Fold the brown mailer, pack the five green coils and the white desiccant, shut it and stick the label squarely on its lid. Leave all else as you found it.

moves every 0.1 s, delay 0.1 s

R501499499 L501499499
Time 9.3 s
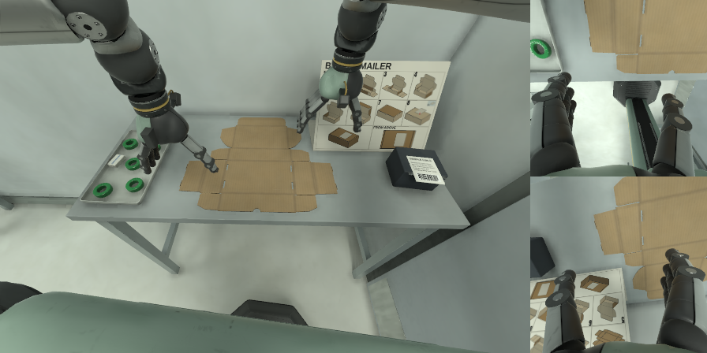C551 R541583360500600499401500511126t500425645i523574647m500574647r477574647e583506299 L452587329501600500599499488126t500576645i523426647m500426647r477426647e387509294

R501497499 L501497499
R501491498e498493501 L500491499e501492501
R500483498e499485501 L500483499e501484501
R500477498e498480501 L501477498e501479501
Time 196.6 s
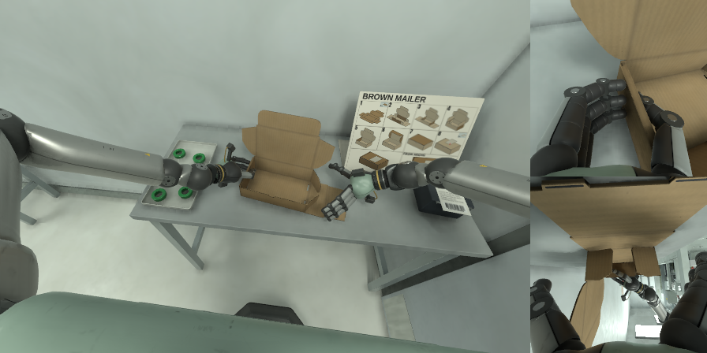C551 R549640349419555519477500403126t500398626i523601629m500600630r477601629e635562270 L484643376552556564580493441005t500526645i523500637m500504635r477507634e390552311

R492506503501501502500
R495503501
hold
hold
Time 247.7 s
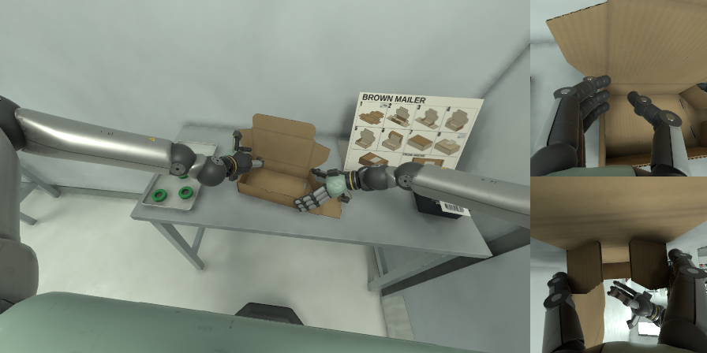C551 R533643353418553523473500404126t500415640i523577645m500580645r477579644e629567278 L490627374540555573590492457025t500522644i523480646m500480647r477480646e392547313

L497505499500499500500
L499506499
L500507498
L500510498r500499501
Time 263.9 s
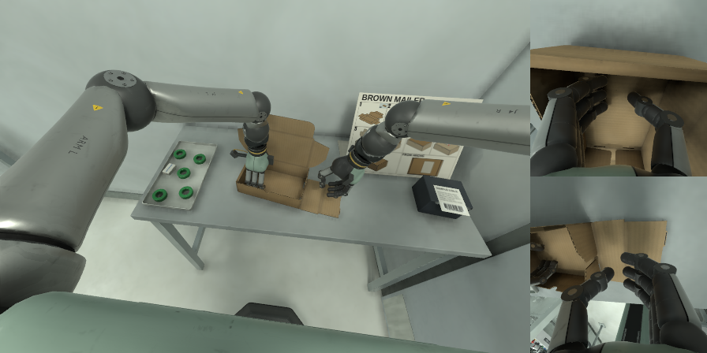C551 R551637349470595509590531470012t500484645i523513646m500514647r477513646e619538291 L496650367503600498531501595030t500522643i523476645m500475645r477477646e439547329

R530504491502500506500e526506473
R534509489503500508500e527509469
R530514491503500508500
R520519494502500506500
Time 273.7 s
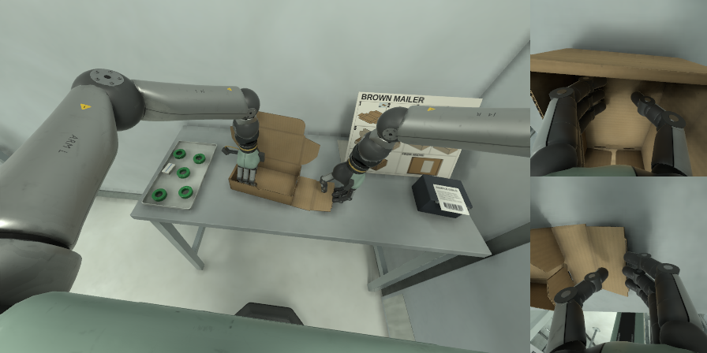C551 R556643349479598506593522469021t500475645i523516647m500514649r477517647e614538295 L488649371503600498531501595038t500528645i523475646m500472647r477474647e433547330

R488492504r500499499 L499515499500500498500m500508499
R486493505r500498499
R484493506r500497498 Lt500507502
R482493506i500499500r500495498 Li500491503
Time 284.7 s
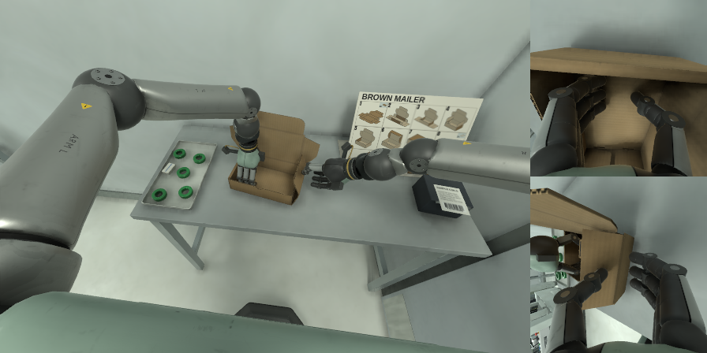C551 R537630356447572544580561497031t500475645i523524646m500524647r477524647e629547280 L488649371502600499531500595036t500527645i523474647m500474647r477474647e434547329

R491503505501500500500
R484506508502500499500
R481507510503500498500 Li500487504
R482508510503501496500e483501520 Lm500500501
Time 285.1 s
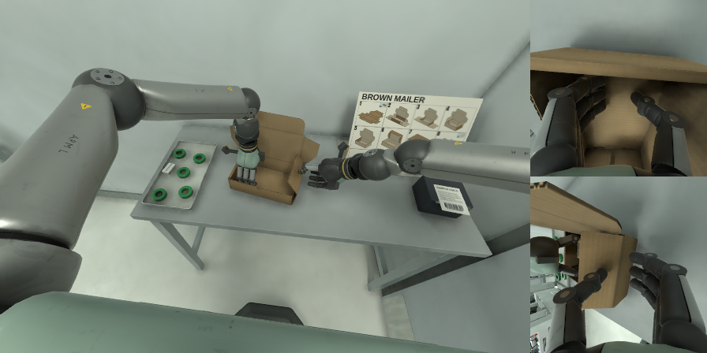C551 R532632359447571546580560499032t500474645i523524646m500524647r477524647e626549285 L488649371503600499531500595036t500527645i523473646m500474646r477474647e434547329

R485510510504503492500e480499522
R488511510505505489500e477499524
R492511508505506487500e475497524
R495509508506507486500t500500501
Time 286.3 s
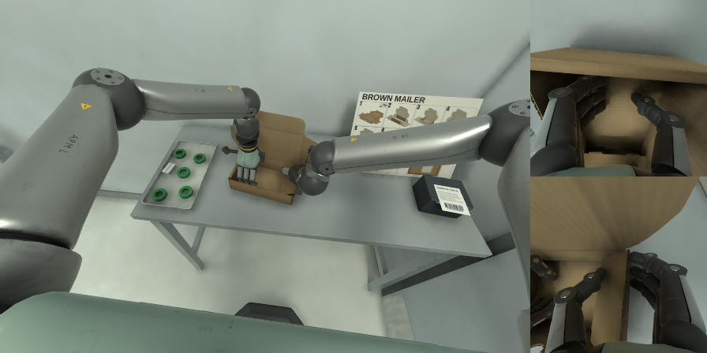C551 R528641367507570571597511480033t500474645i523524646m500524647r477524647e587550312 L488649371503600499531500595036t500528645i523474646m500474647r477474647e434547329

R500502502503506492500t500502499 Lt500505502
hold
R502501501500501499500
hold
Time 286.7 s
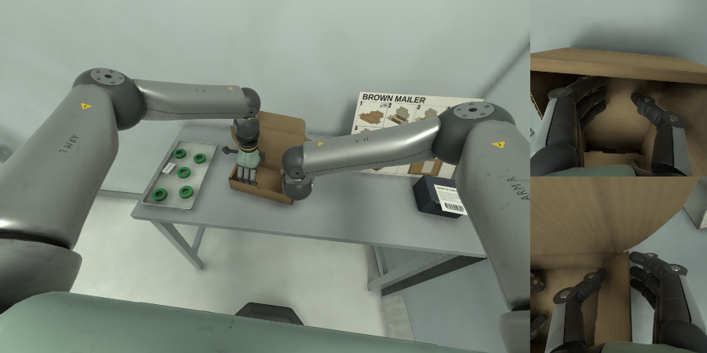C551 R528641367515567573597506475032t500474645i523524646m500524647r477524647e580552314 L489649371503600499531500595035t500527645i523474646m500474647r477474647e434547329

Lt500505501
R501501500500500500500t500501500i500499500m500498500r500498500
R502501500504498500500t500500501i500496500m500495500r500495500 Lm500499500
R503502499508496500500m500495500
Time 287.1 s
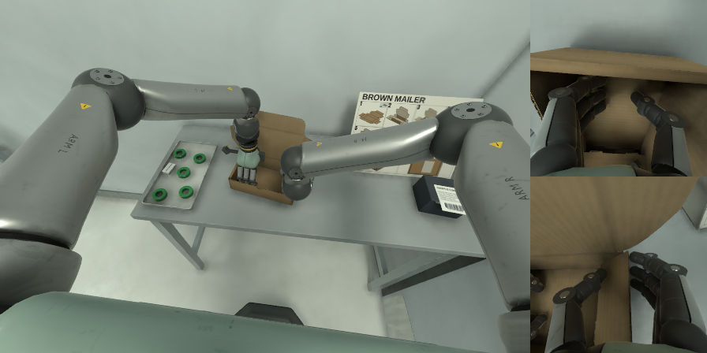C551 R528641367515566574597506475032t500474645i523524646m500523647r477523647e581552314 L489649371503600499531500595035t500527645i523474646m500474647r477474647e434547329

R503502499509495501500i500496500m500495500r500495500
R503501500509495501500t500501499i500495500m500495500r500495500
R503501500509495501500m500499500r500495500
R503501499509495501500t500502499i500495500r500495500
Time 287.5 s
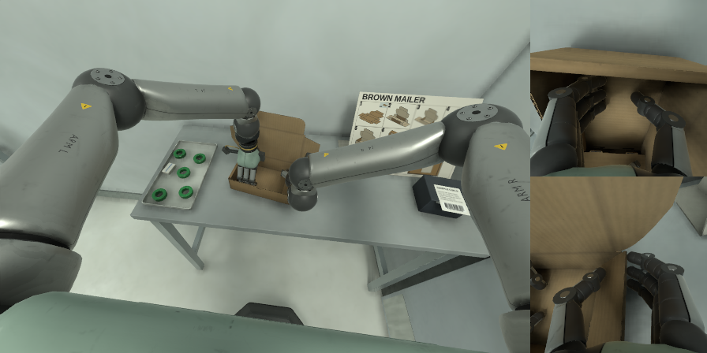C551 R529641367508556583598510484030t500471646i523520647m500518647r477518647e584551313 L488649371503600499531500595036t500527645i523474646m500474647r477474647e434547329

R502501499509495500500t500504499i500500499m500499500r500500499
R502500499509495500500t500508498i500499499m500497499r500500499
Rt500512497i500498499m500495498r500499499
R501500500502498500500i500497499m500495498r500497499
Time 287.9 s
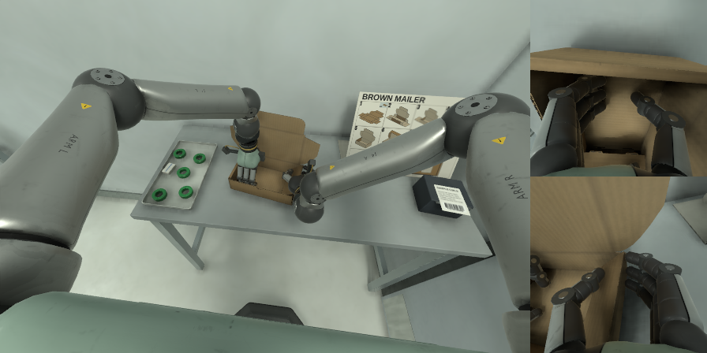C551 R530641367502544590599512492028t500471645i523518646m500517647r477516646e580546313 L488649371503600499531500595036t500527645i523474646m500474647r477474647e434547329

hold
R501501499500500500500
Rm500496499 Lm500499501
hold
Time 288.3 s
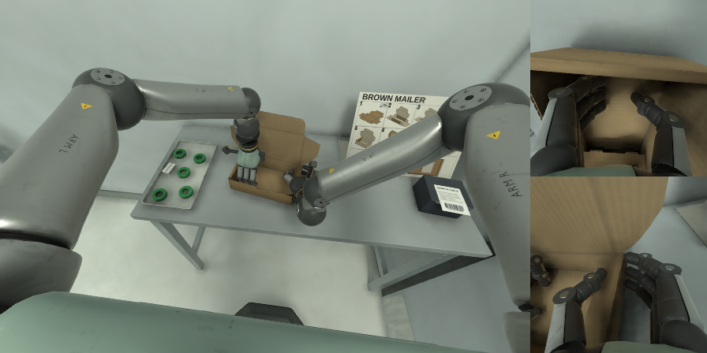C551 R530641367501543590599512492025t500474645i523517646m500516646r477515646e579545314 L488649371503600499531500595036t500527645i523474646m500474647r477474647e435547329

Rt500512497i500496499m500495499r500496499
Rt500522492i500491497m500490497r500491497 Li500487504
Rt500531486i500487495m500485494r500486494
Ri500488495
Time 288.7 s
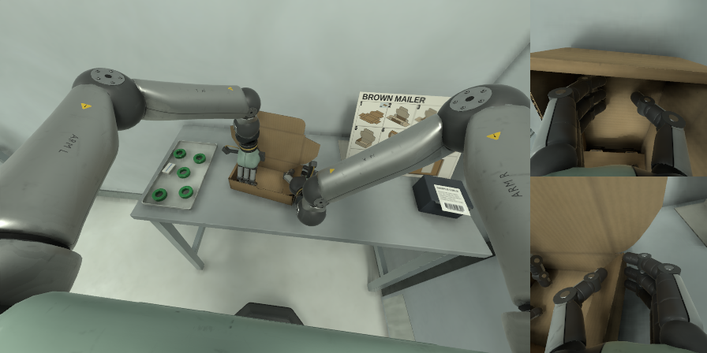C551 R530641367502543590599512492017t500479644i523513645m500513646r477513645e579545314 L488649371503600499531500595036t500527645i523474646m500474647r477474647e435547329

Rt500525488i500489497m500485494r500485494
Ri500491497
hold
Ri500491497r500485494
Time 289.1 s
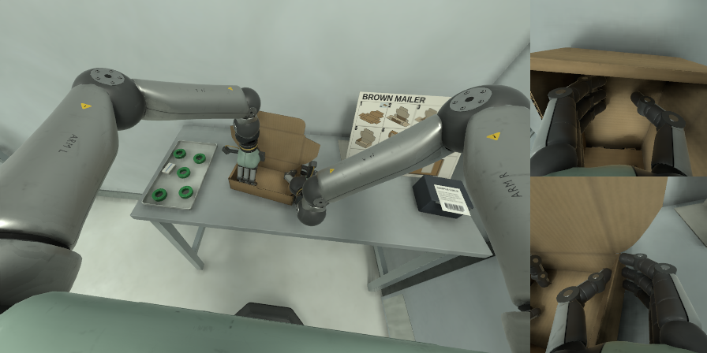C551 R530641367502543590599512492011t500482643i523509644m500511645r477511645e580545313 L488649371503600499531500595036t500527645i523474646m500474647r477474647e434546329

R500500499
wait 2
R500502499496500502500t500520491i500494498m500490496r500490496
R500504499493500503500t500515495i500497500m500493498r500492498
R500506499491500503500t500511496i500499500m500495498r500494498e505491498
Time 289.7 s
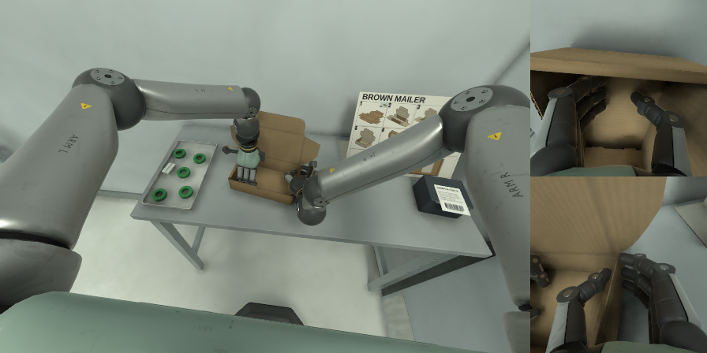C551 R530641367501547588599513491012t500481643i523509644m500510645r477511645e580544313 L488649371503600499531500595036t500528645i523474646m500474647r477474647e434547329

R500508499490499503500t500509497i500501500r500493497e509493498 Lm500498500
R500510499490499503500t500508498i500502501m500496499r500493497e510496497
R500511499491500503500t500507498m500497499r500494498e510500496 Lt500504501
R499510498493500502500t500506499m500498500r500495498e507503498 Li500487505
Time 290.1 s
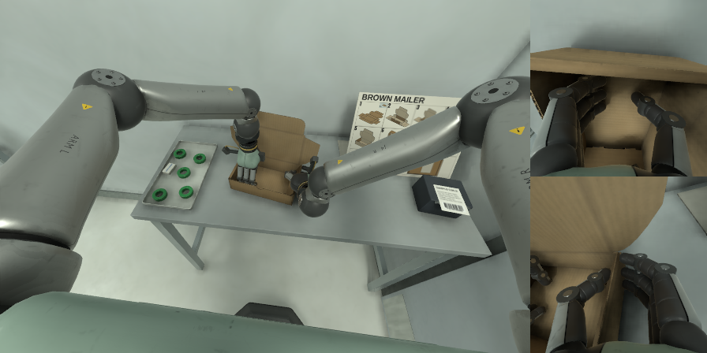C551 R530642368499556583598516490012t500480644i523511645m500510645r477511645e585541312 L488649371503600499531500595036t500528645i523474646m500474646r477474647e435547330

Rt500506499r500496499
R499508498498499500500t500505499
Lm500500501
Lt500503501i500486504m500501500
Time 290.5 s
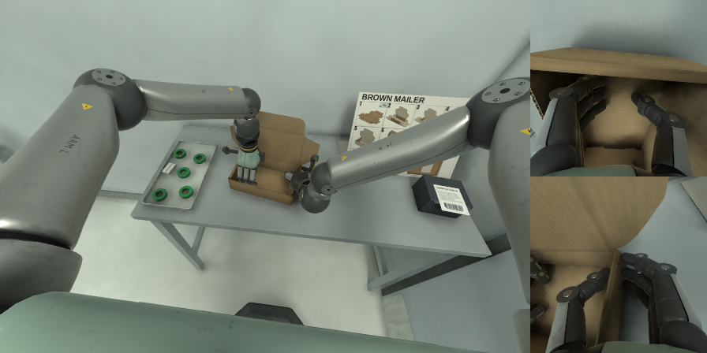C551 R530643367498558581598517490014t500479644i523512645m500511646r477511646e586541312 L488649371502600499531501595038t500528645i523474647m500473647r477474647e435547330

Rt500509497i500499500r500495498
Rt500518493i500494498m500492497r500490496
Rt500528486i500488495m500486494r500484492
Lm500502500
Rt500527486i500489495m500486494r500484492 Li500486504
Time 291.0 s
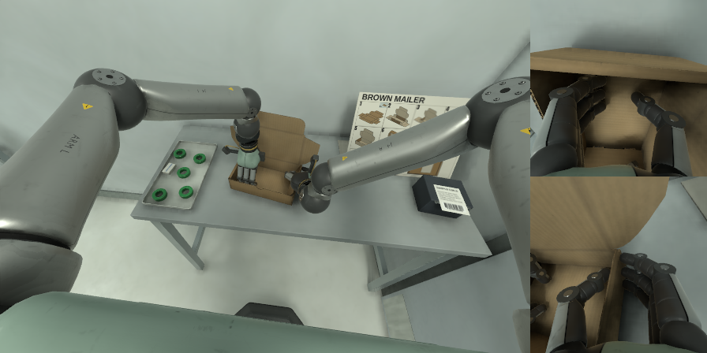C551 R530643367498559581598517490011t500481644i523510645m500510645r477510645e586542312 L488649371502600499531501595036t500528645i523474647m500473647r477474647e435547330

Rr500484494 Lm500501500
Rt500526487
Ri500490496
hold
hold
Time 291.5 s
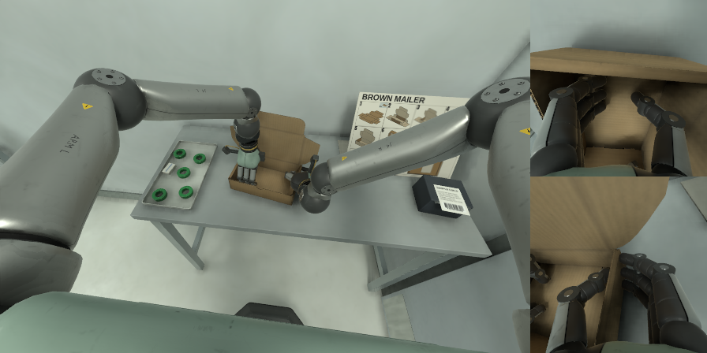C551 R530643367499559581598516490011t500481644i523509644m500509645r477509645e586542312 L488649371502600499531501595035t500528645i523474647m500475647r477474647e435547329

R499506499505500498500t500521491i500493498m500490497r500488495e499513500
R499507499511500496500t500517494i500495499m500493498r500491496e496521503
R499507499513500496500t500513495i500496499m500495499r500493497e488518504 Li500485504
R499508499513499496500t500511497i500497499r500494499e480512506 Lt500503501
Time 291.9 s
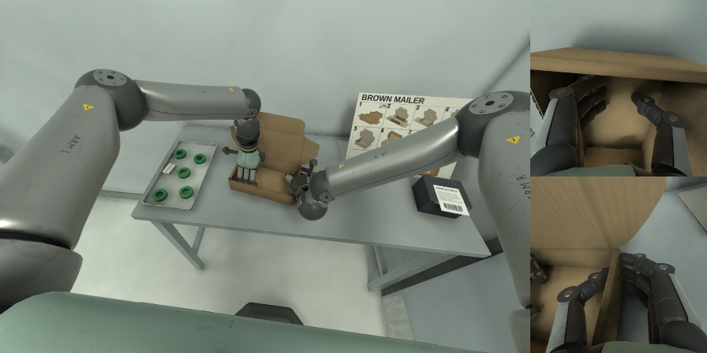C551 R530644367501546589599513492012t500481644i523510646m500510646r477509644e585548313 L488649371502600499531500595035t500528645i523474647m500475647r477474647e435547330

R499510500511499496500t500511496i500498499m500496499r500497501e476510506
R500513500512499496500t500509497i500498499e473511507
R500514500t500508497i500498499m500496499r500496500e471510508 Lt500502501i500485503
R501514500i500498499r500496499e472509507
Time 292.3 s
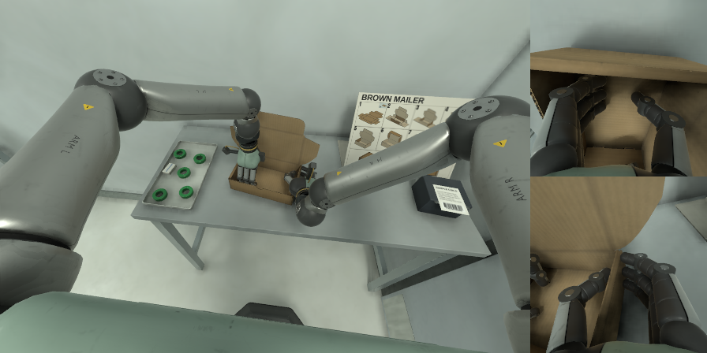C551 R530643368501544590599514492012t500482644i523511646m500511646r477511646e585548313 L488649372502600499531500595036t500528645i523474647m500475647r477474647e435547330

R501511500505500497500t500506497m500496498e479505506 Lm500499500
R501508500501500498500t500506498e489502503
R500506500502499498500e489500503
Rt500506498i500499500m500497499r500497499e489501504
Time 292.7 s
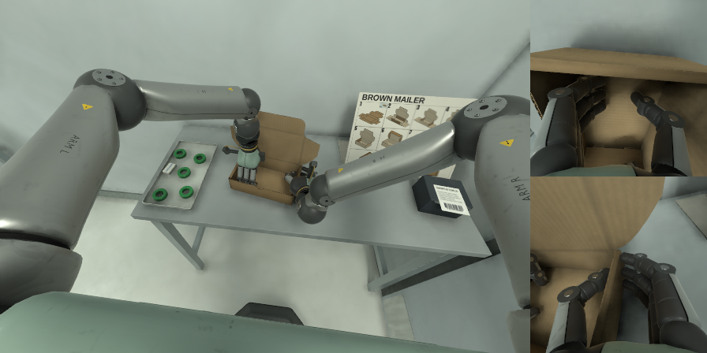C551 R530643367501547588599514491012t500481644i523511645m500511646r477511646e586548313 L489649371503600499531500595036t500527645i523473646m500474646r477474647e435547330

hold
R499506499 Li500486504
Rt500509497i500498499m500496499r500496499
R499506499503499499500t500518492i500492497m500491497r500490496
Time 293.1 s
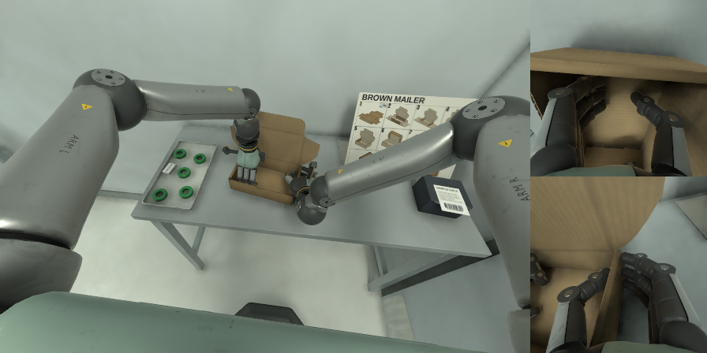C551 R530643367501546589599513492012t500481644i523511646m500511646r477511646e586549312 L488649371503600499531500595036t500527645i523473646m500474646r477474647e434547330

R499507499t500527486i500487494m500486494r500485494
R500507499504499498500 Lt500504501
R500508499t500526486i500487494m500485493r500484493 Lm500501500
R500511499508499497500i500488495m500485494r500485494
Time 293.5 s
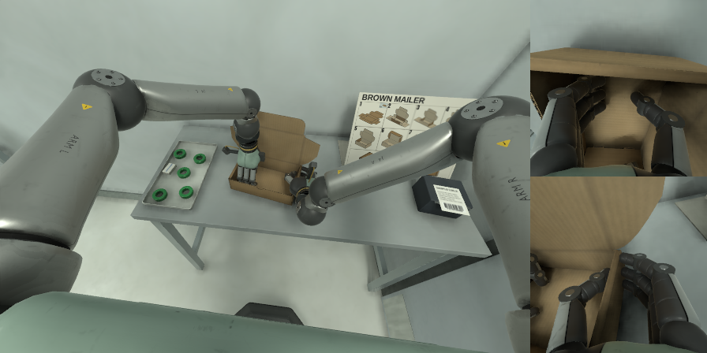C551 R530643367502546589599513491009t500484643i523510645m500510645r477510646e586549312 L489649371503600499531500595036t500527645i523473646m500474646r477474647e435547330

R499513499512499496500
Li500486504
hold
R500510499506498497500
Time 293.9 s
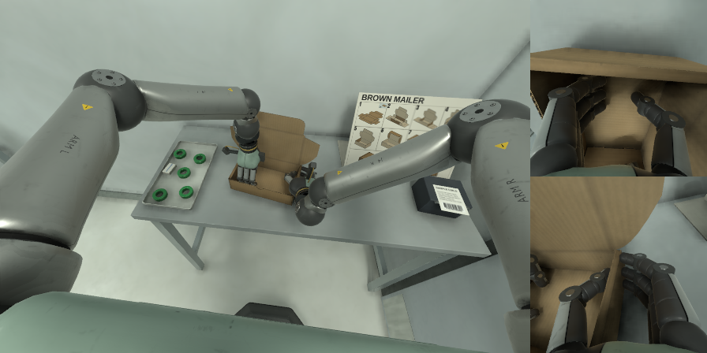C551 R530643368502544590599514491008t500484643i523510645m500510646r477511646e586550313 L488649372503600499531500595036t500528645i523474646m500474646r477474647e435547330

R501507499502498498500
R500505499503499499500 Lt500503501
Lm500500501
hold
